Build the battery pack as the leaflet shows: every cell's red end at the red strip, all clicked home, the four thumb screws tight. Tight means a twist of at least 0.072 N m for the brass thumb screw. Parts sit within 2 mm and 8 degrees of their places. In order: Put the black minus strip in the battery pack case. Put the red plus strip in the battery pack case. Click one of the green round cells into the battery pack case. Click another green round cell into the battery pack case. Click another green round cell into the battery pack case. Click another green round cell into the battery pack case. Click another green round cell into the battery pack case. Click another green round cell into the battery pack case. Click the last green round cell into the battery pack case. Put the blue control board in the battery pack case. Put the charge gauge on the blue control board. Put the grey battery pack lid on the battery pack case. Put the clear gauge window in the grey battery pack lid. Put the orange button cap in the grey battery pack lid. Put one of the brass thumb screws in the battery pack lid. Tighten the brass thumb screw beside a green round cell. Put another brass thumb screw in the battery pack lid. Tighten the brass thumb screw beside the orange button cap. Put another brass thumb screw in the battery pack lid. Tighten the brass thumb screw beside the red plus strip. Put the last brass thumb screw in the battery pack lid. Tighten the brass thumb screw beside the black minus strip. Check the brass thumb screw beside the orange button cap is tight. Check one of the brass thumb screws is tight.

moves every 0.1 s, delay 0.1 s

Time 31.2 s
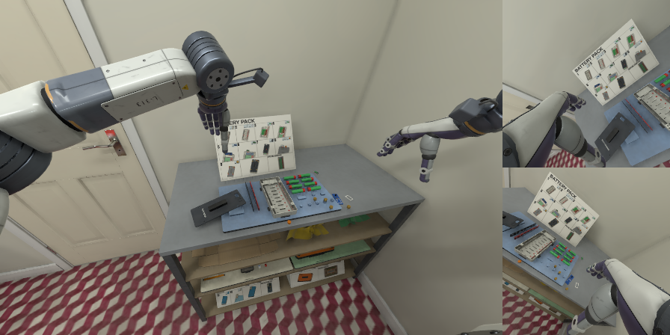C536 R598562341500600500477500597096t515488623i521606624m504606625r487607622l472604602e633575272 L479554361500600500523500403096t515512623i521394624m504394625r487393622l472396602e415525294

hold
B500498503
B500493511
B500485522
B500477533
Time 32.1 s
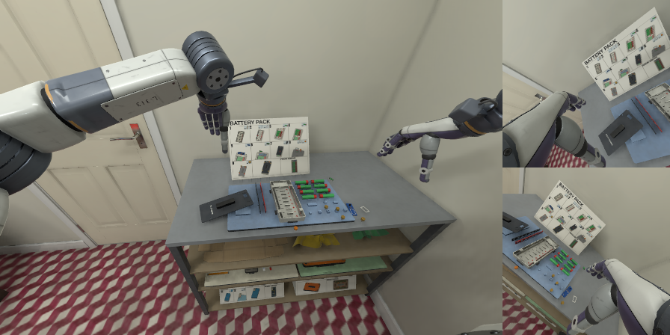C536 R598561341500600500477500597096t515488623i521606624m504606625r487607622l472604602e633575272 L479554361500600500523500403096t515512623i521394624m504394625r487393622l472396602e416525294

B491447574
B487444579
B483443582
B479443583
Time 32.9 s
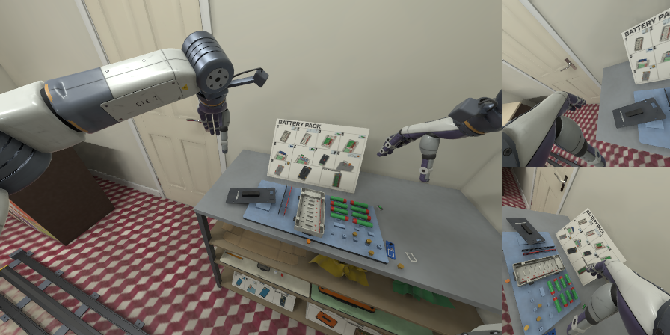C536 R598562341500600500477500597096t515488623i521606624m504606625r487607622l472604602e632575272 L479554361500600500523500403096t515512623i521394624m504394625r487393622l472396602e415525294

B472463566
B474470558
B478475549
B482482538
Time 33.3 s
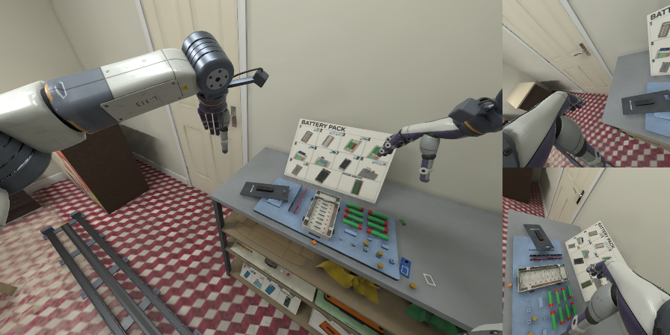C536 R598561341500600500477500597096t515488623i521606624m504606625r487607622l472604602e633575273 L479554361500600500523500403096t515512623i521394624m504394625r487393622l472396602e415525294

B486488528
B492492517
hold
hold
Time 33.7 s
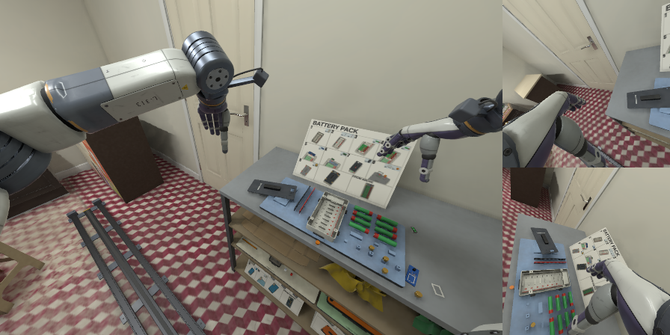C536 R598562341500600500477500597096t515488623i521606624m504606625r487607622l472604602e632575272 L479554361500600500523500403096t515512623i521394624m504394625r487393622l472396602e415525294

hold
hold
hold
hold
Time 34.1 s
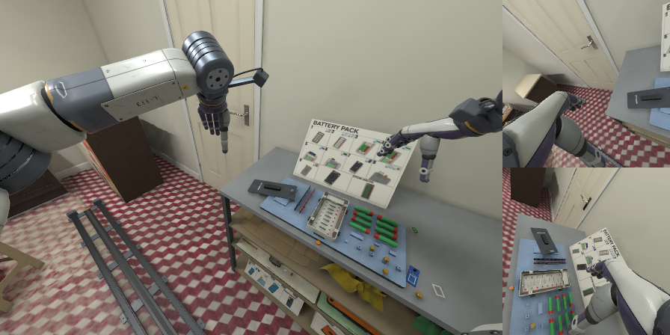C536 R598562341500600500477500597096t515488623i521606624m504606625r487607622l472604602e633575272 L479554361500600500523500403096t515512623i521394624m504394625r487393622l472396602e415525294

hold
hold
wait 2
Rr500497501
Ri501500500m501500500r500476499l501488505
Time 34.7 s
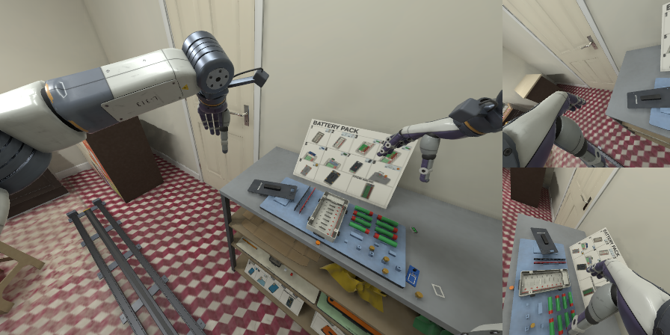C536 R598562341500600500477500597096t515488623i521606624m504606625r487607622l472604602e633575272 L479554361500600500523500403096t515512623i521394624m504394625r487393622l472396602e415525294

Ri502500500m502500500r501442481l505457504
Ri502500500r502441455l507438480
Rr503464451l505451456
Rl503479459
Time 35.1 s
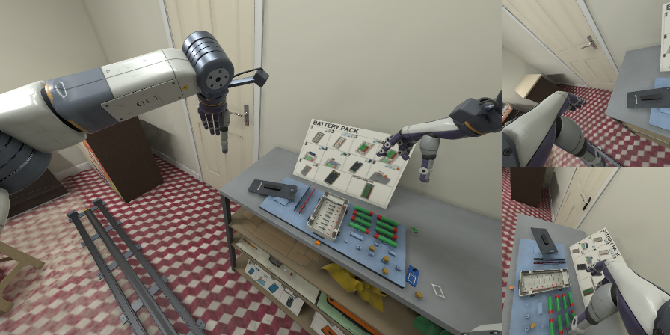C536 R598562341500600500477500597096t515488623i523605624m506606625r489543590l477547595e633575272 L479554361500600500523500403096t515512623i521394624m504394625r487393622l472396602e415525294

hold
Rl500501492
Rt500508501i500489501m500492500r500500495l500501495
R499501501t500512501i500485501m500488500l500501497
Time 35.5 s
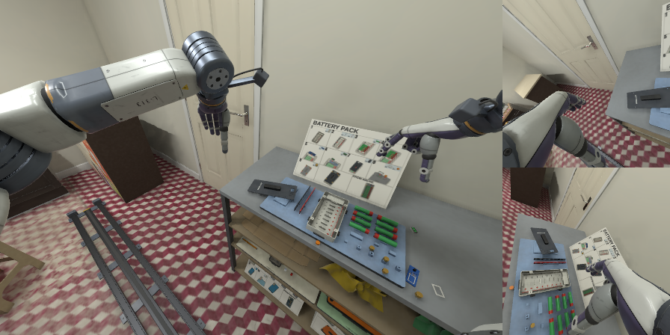C536 R598562341500600500477500597096t515488623i523605624m506606625r490540570l479538562e633575272 L479554361500600500523500403096t515512623i521394624m504394625r487393622l472396602e415525294

R498503502500499500500t500514501i501487500m500488500
R495507505500498500500t500512500i501489500m500488500
R493512508500496500500t500513500i500488500m500488500
R489517512500494500500t500513500i500488500m500488500
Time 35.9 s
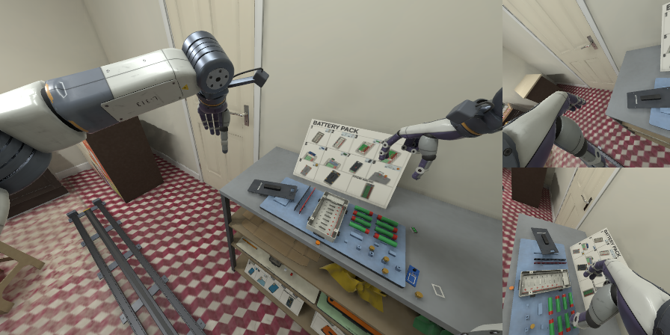C536 R597563342500600500475500597068t515505624i524586625m506590625r490540566l479539560e632575272 L479554361500600500523500403096t515512623i521394624m504394625r487393622l472396602e415525294

R486522515500493500500t500512500i500488500m501488500
R482528519500491500500t500510500i500488500m501488500
R479534523500489500500t500509500i500488500m500488500
R475539528500487500500t500509500i500488500m500488500
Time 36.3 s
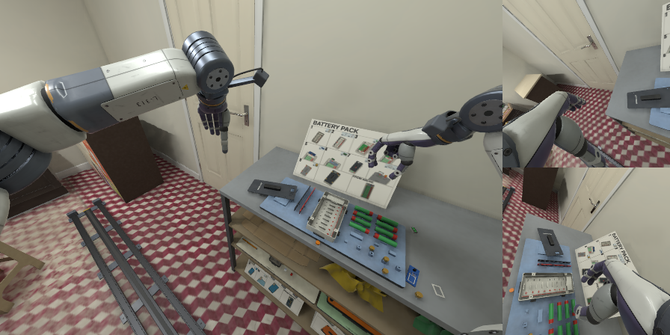C536 R590574350500600499463501593034t515521624i524568626m507572625r490540566l479539560e632576272 L479554361500600500523500403096t515512623i521394624m504394625r487393622l472396602e415525294

R473543530501487500500t500510500i500494500m500488500
R472544531501486501500t500510500i500495500m500494500e496499512
R471545532501486501500t500504500i500498500m500496500e488514522
R471544533501486501500t500504500e479529530
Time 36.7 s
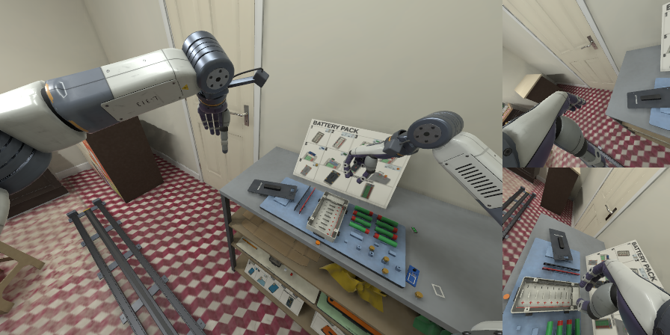C536 R581589360500600499449501586015t515531625i524561626m506562626r490540566l479539560e630576277 L479554361500600500523500403096t515512623i521394624m504394625r487393622l472396602e415525294

R470546533501485500500t500504499i499497499m500496499l500500499
R470546532501485500500t500502500i500500499m500499500l501500500
R470544531501485500500i500501500
R472542529501486500500
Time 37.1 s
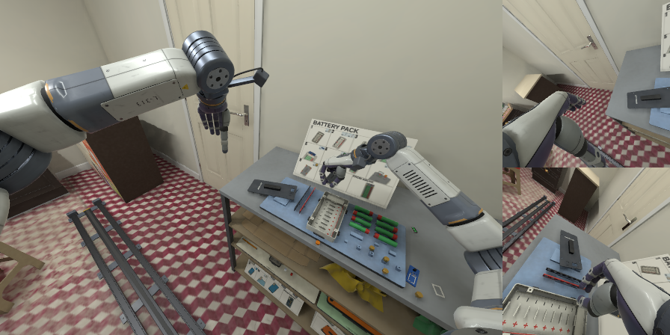C536 R569607372500600500433500574010t515534624i524559625m506559625r490540566l479539559e619589289 L479554361500600500523500403096t515512623i521394624m504394625r487393622l472396602e415525293

R474540527500487500500
R479535522500490500500
R485528516500493500500i500499500
R492519509501496500500
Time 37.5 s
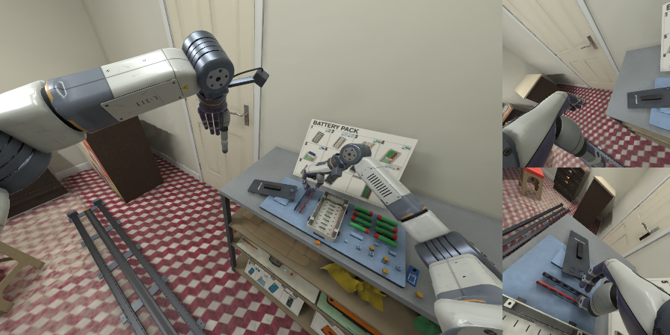C536 R559623383500600499421501561012t515533625i524561625m507560626r490540566l479539560e608596297 L479554361500600500523500403096t515512623i521394624m504394625r487393622l472396602e415525293

R496512505
R499506502
R499503500
R500501500
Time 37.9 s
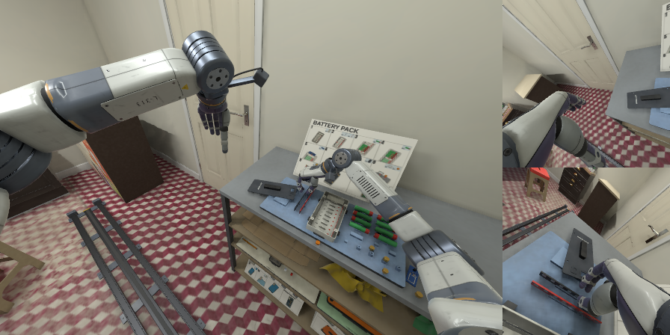C536 R558626384500600500420500560011t515533625i524560625m507560626r490540566l479539560e607598298 L479554361500600500523500403096t515512623i521394624m504394625r487393622l472396602e415525294

hold
hold
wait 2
R500501500
R500503500
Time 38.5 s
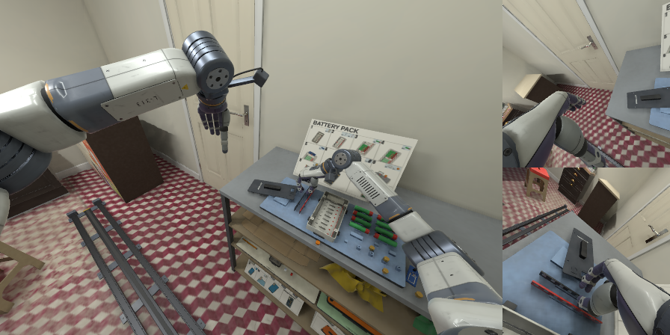C536 R558627384500600500420500560011t515533625i524560625m507560626r490540566l479539560e607598298 L479554361500600500523500403096t515512623i521394624m504394625r487393622l472396602e415525294

R500507500
R500511500
R500512500
R500511500
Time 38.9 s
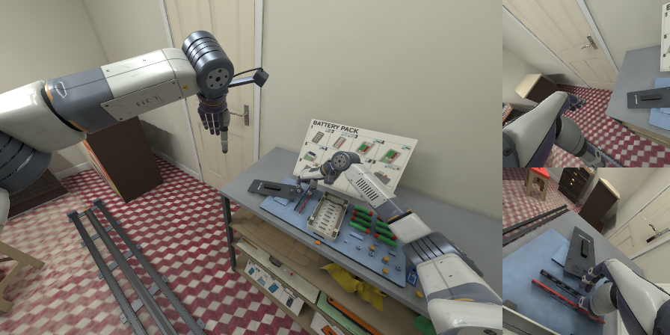C536 R558630384500600500420500560011t515533625i524560625m507560626r490540566l479539560e607599297 L479554361500600500523500403096t515512623i521394624m504394625r487393622l472396602e415525294

R500507500
hold
hold
hold
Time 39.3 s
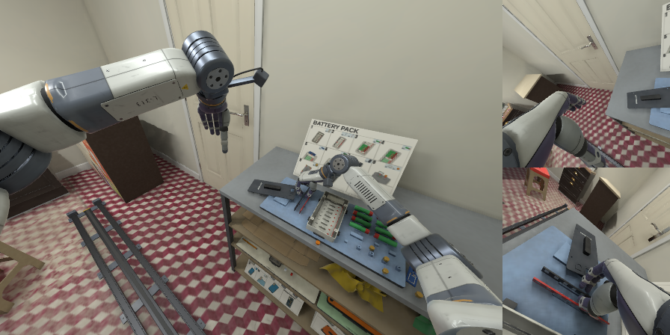C536 R558632384500600500420500560011t515533625i524560625m507560626r490540566l479539560e606600297 L479554361500600500523500403096t515512623i521394624m504394625r487393622l472396602e415525294

Rt500506500i500495500m500494500
hold
Rt500506500i500495500m500494500
Rt500505500i500494500m500495500
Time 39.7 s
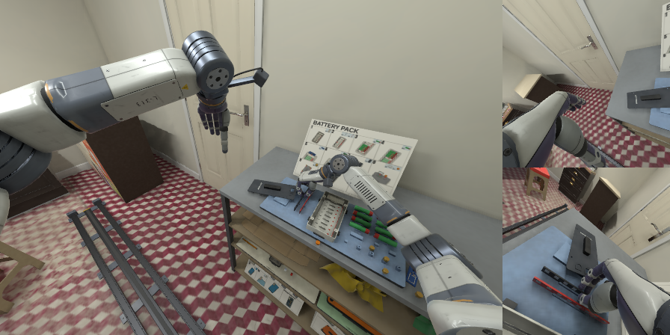C536 R558632384500600500420500560001t515538625i524555626m507555626r490540566l479539560e606600297 L479554361500600500523500403096t515512623i521394624m504394625r487393622l472396602e415525294

Rt500503499i500499500m500498499
Rt501509496i499497498m499496497r500501499l500500499
Rt502515494i498495497m499494496r500500497l500500497
Rt502516494i498494497m499492496
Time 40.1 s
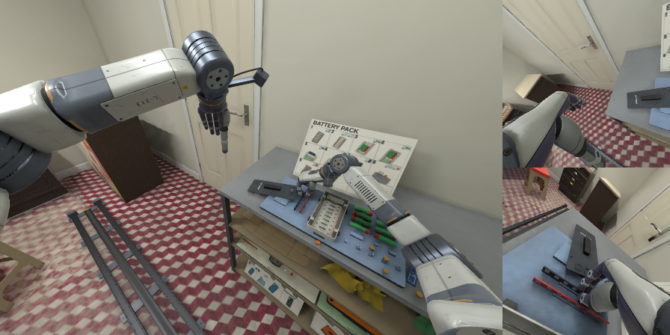C536 R558632384500600500420500560000t515540624i524554625m506554625r490540565l479539558e606600297 L479554361500600500523500403096t515512623i521394624m504394625r487393622l472396602e415525294

Rr500500497l501500497
Rr500500497l501501497
R500499500r500500497
R500497500i499494498r500500497l500500498
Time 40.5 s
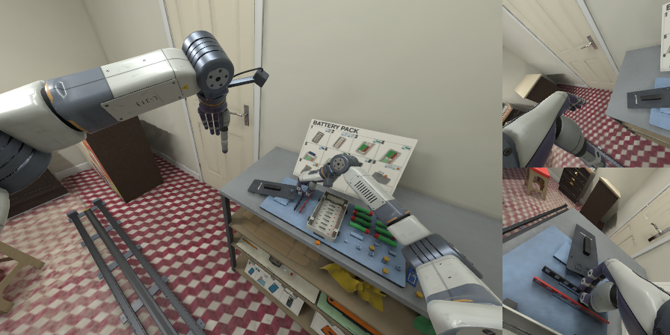C536 R558632384500600500420500560000t515541624i523554625m506553625r490540561l479540555e606600297 L479554361500600500523500403096t515512623i521394624m504394625r487393622l472396602e415525294

R500492500r500500497l500500498
R500487500
R501481500
R502479497501500501500i499493497r499501499l500501499
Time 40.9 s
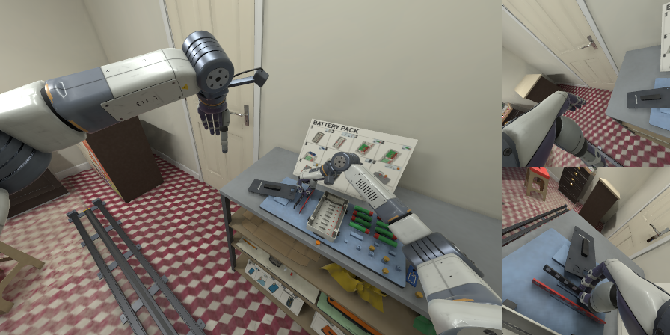C536 R558626384500600500420500560000t515541624i523554625m506553625r491540558l479540553e607598298 L479554361500600500523500403096t515512623i521394624m504394625r487393622l472396602e415525294

R506481491502500503500
R510488483504500506500
R517494474507500510500t501514495r500501499l500501499
R520499467509500512500
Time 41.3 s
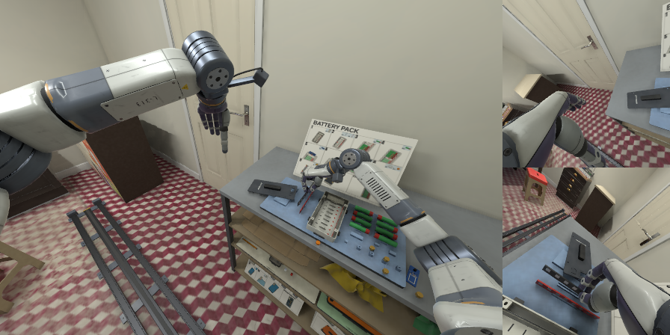C536 R562622378493600506420491560000t515540624i524554625m506553625r490541557l478541552e614597290 L479554361500600500523500403096t515512623i521394624m504394625r487393622l472396602e415525293

R523502464510500513500
R521503465509499513500i498494498r500502499e521509444
R518507470508499511500e505521452
R514512477506500509500e496526462
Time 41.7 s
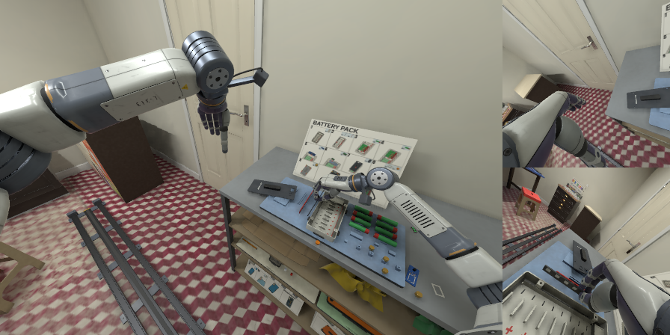C536 R570623365475595520424468556000t515541624i523554625m506553625r490543556l478542551e623601269 L479554361500600500523500403096t515512623i521394624m504394625r487393622l472396602e415525294

R509515486
R505513493501500503500
R502507498
R500504500
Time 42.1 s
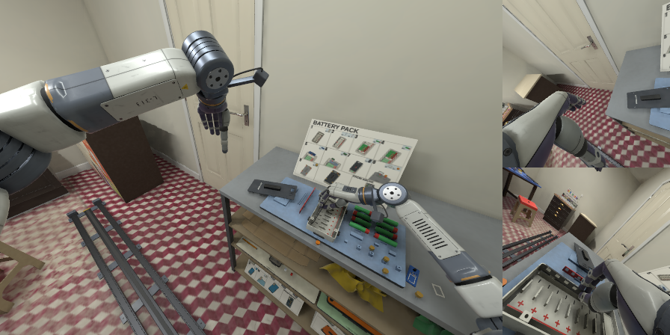C536 R571627362471593522425464556000t515541624i523554625m506553625r490543556l478542551e621606262 L479554361500600500523500403096t515512623i521394624m504394625r487393622l472396602e415525294

R500502500
hold
hold
hold
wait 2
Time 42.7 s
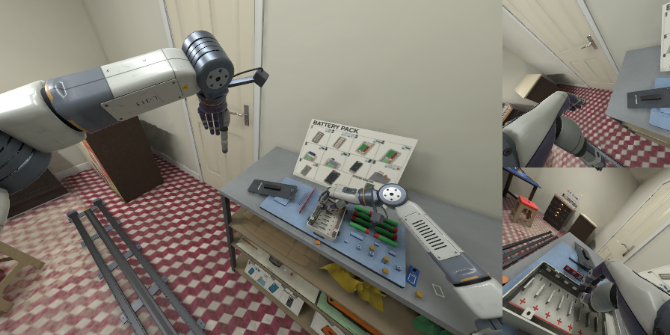C536 R572627362471593522425464556000t515541624i523554625m506553625r490543556l478542551e621606262 L479554361500600500523500403096t515512623i521394624m504394625r487393622l472396602e415525294

R500501500501499500500
R500502501502498500500
R500503501503498500500
R499503501503497500500
R499504501504497500500
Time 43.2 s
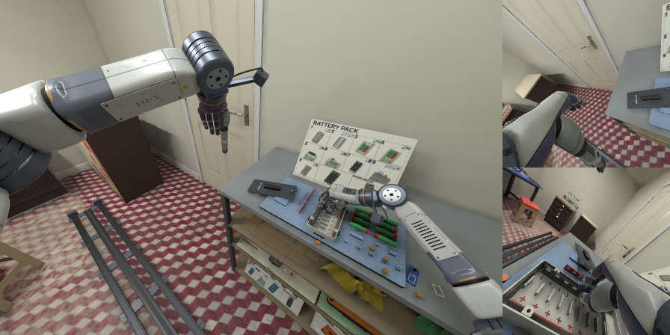C536 R571628362471593524424462553000t515541624i523554625m506553625r490543556l478542551e620607262 L479554361500600500523500403096t515512623i521394624m504394625r487393622l472396602e415525294

R499504501
R499505501
R499504500
R499503499
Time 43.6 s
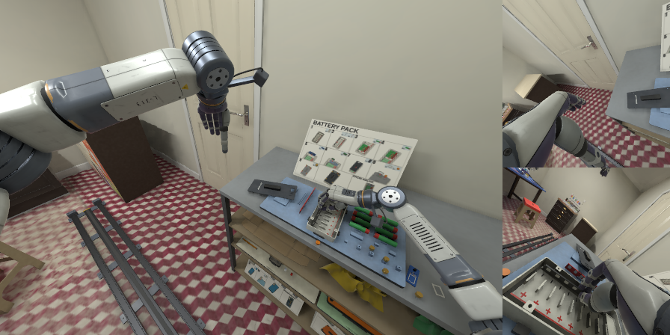C536 R571630363470592526423461550000t515541624i523554625m506553625r490543556l478542551e619608262 L479554361500600500523500403096t515512623i521394624m504394625r487393622l472396602e415525294

R499501498
hold
hold
Rt500514494
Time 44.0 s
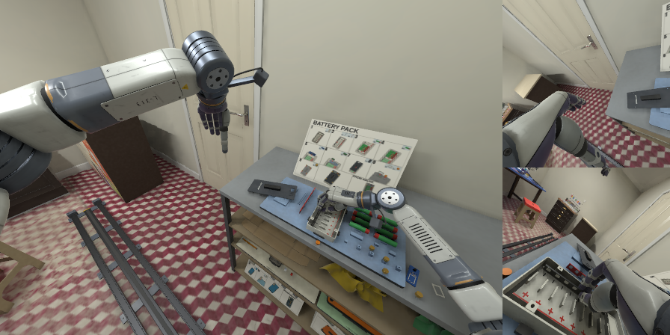C536 R571630362470592526423461550000t515541624i523554625m506553625r490543556l478542551e619609262 L479554361500600500523500403096t515512623i521394624m504394625r487393622l472396602e415525294

hold
R500501500499500501500
hold
hold
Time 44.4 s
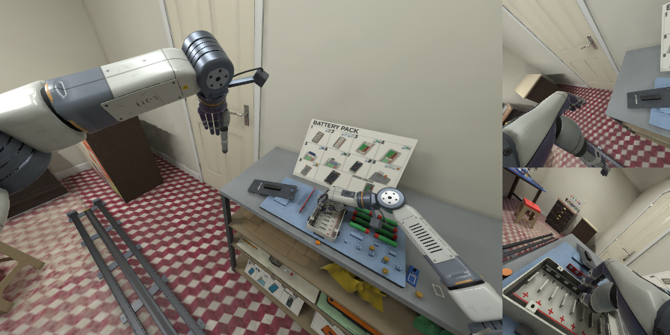C536 R571630362469592525423461551000t515541624i523554625m506553625r490543556l478542551e619609262 L479554361500600500523500403096t515512623i521394624m504394625r487393622l472396602e415525294

R500501500499499500500
R500501501
R500501501499500500500
hold
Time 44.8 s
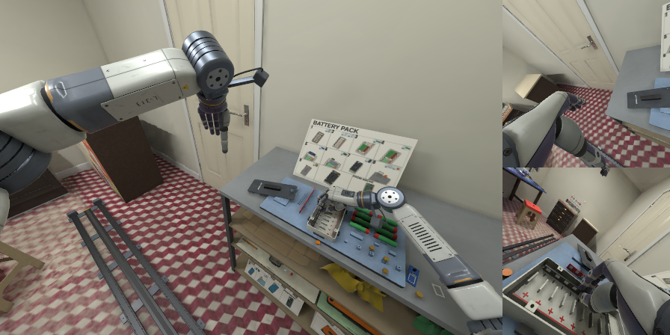C536 R571630362469592524423461551000t515540624i523554625m506553625r490543556l478542551e619608263 L479554361500600500523500403096t515512623i521394624m504394625r487393622l472396602e415525294

R500501500499500501500
hold
R500502501
hold
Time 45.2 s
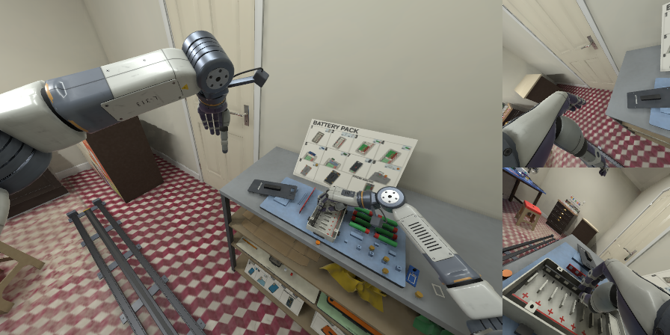C536 R571630362468592523423461551000t515540624i523554625m506553625r490543556l478542551e619609263 L479554361500600500523500403096t515512623i521394624m504394625r487393622l472396602e415525294

hold
hold
R500503501
hold
hold
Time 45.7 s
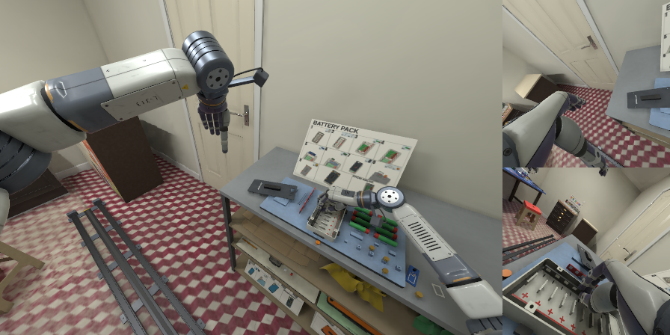C536 R571630363468592523423461551000t515540624i523554625m506553625r490543556l478542551e619609263 L479554361500600500523500403096t515512623i521394624m504394625r487393622l472396602e415525294

R501503500499500500500
Rt501496499i500499500m500499500l501500500
Rt502497499i500500501
Rt502497499i500501500m500499500
Rt501496499i500500499
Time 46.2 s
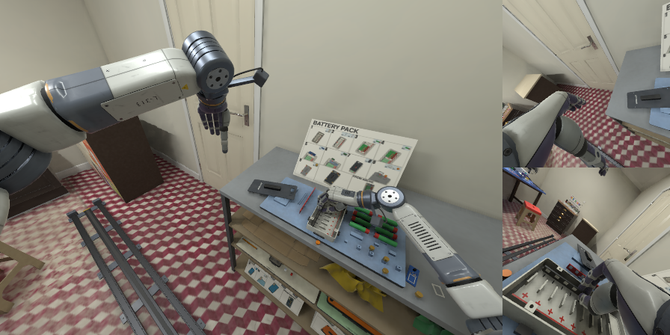C536 R571630363468592523423461551001t516537623i523554626m506553625r490543556l479542551e619609263 L479554361500600500523500403096t515512623i521394624m504394625r487393622l472396602e416525294

Rt500493500i500500499
Rt498494501
Rt498497501
hold
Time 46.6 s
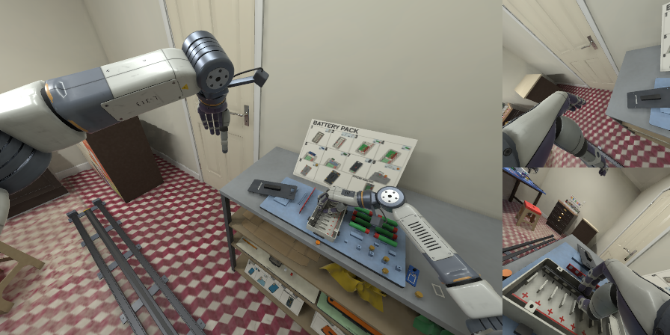C536 R571630363468592523423461551008t515530623i523554625m506553625r490543556l479542551e619609263 L479554361500600500523500403096t515512623i521394624m504394625r487393622l472396602e415525294

Rt499501500
hold
hold
hold
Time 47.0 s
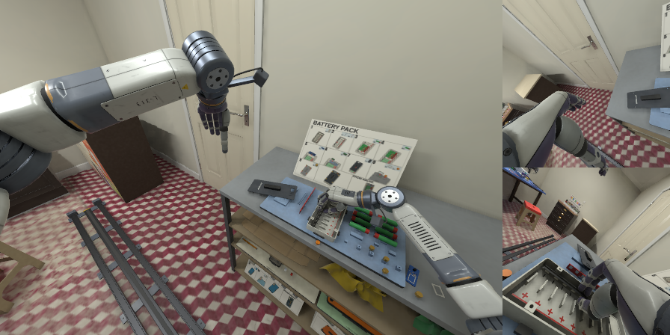C536 R571630363468592523423461551007t514531623i523554625m506552625r490543556l479542551e619609263 L479554361500600500523500403096t515512623i521394624m504394625r487393622l472396602e415525294

hold
R500500500
R500497500
R500493501
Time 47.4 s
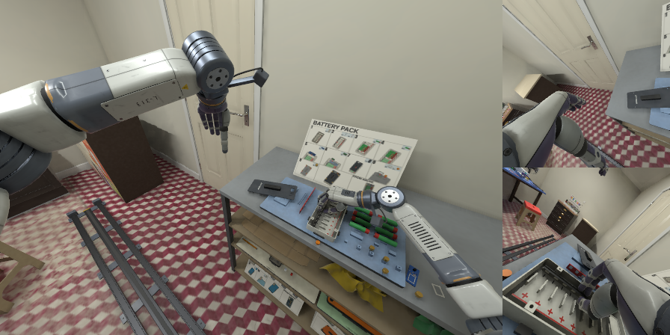C536 R571630362468592523423461551007t514531623i523554625m506552625r490543556l479542551e619608263 L479554361500600500523500403096t515512623i521394624m504394625r487393622l472396602e415525294

R500490501
Rt500500501
hold
R500500500
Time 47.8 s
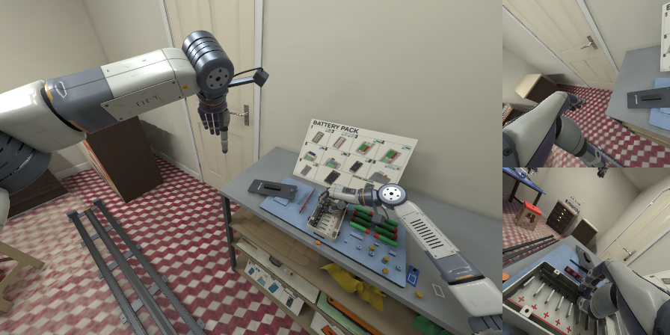C536 R571627363468592523423461551007t514531624i523554625m506552625r490543556l479542551e620607263 L479554361500600500523500403096t515512623i521394624m504394625r487393622l472396602e415525294

R500500500
hold
Rt501493500i501516500m500517500r500497510l501498508
Rm500518500
R500500501499501499500
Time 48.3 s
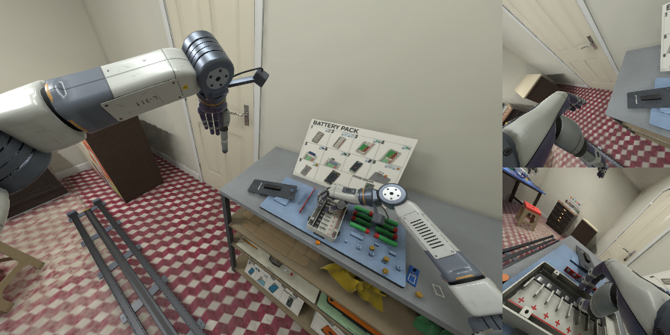C536 R571627363468592523423461551024t515526624i524565625m506565625r490540564l479540557e620607263 L479554361500600500523500403096t515512623i521394624m504394625r487393622l472396602e415525294

R499500501498501497500
R499499501497501496500l500500501
R499499501497501495500
R498499502497501495500
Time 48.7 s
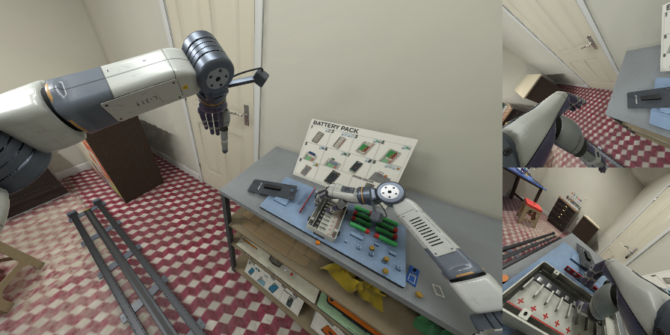C536 R571627363473594520422466553031t515524624i524570625m506570625r490540566l479540559e621605265 L479554361500600500523500403096t515512623i521394624m504394625r487393622l472396602e415525294

R498499502496500495500
R498500502496500495500
R499500501496501495500
R498500501497501495500
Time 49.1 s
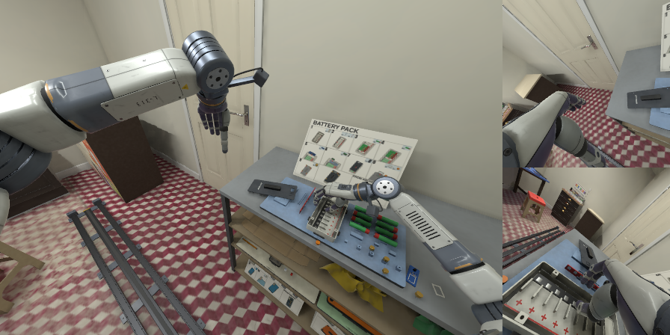C536 R570627363480597515421475555031t515524624i524570625m506570625r490540566l479540559e623601268 L479554361500600500523500403096t515512623i521394624m504394625r487393622l472396602e415525294

R498499501497501495500
R498499502496501495500
R499499502496501495500
R499500502496501496500
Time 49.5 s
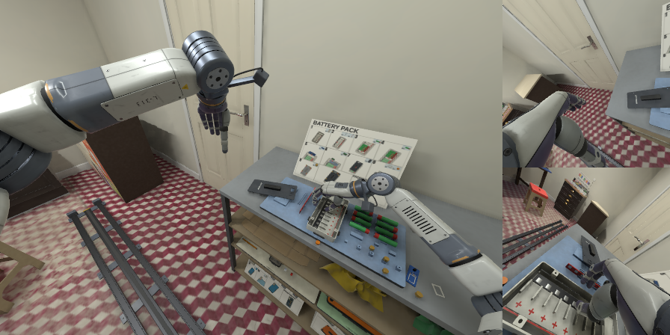C536 R570627364487599510420483558031t515524624i524570625m506570625r490540566l479540559e623598272 L479554361500600500523500403096t515512623i521394624m504394625r487393622l472396602e415525294

R499500501497500495500
R498500501496500495500
R498499502496501495500
R498500502496501495500
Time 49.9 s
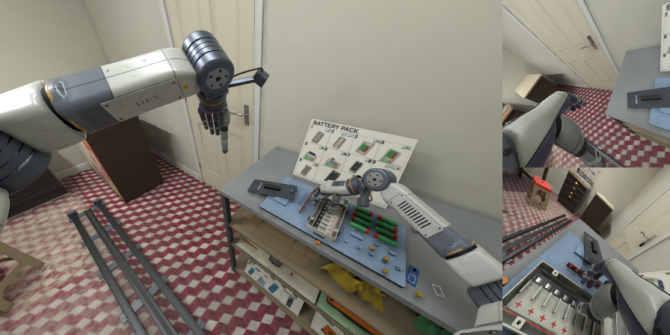C536 R569627364493600505420491559031t515524624i524570625m506570625r490540566l479540559e623597275 L479554361500600500523500403096t515512623i521394624m504394625r487393622l472396602e415525294

R499500502497501495500
R499501501497501496500
R499503501497501497500
R498506501498500497500
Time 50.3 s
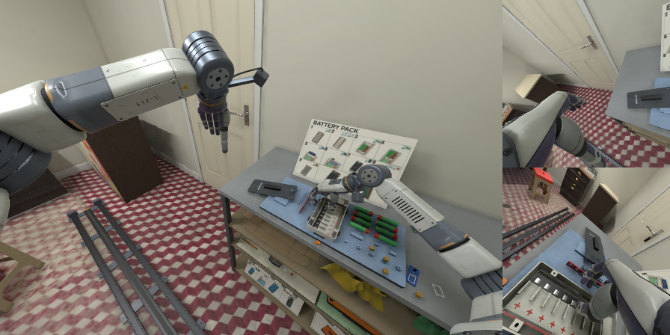C536 R569628364499600501420498560031t515524624i524570625m506570625r490540566l479540559e622596278 L479554361500600500523500403096t515512623i521394624m504394625r487393622l472396602e415525294

R498510502
R497510502
R497507503
R496502503
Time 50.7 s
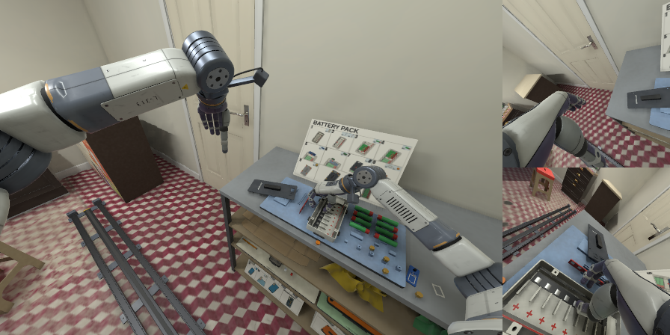C536 R568631365500600500420500560031t515524624i524570625m506570625r490540566l479540559e621597279 L479554361500600500523500403096t515512623i521394624m504394625r487393622l472396602e415525294

R496500503
R496500502
R498500502
R499500501
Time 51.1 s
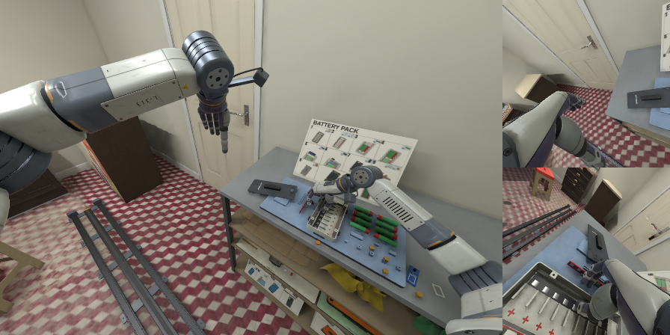C536 R567631366500600500420500560031t515524624i524570625m506570625r490540566l479540559e620598281 L479554361500600500523500403096t515512623i521394624m504394625r487393622l472396602e415525294

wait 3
R501499499
R503498498
R503495497
R503492498
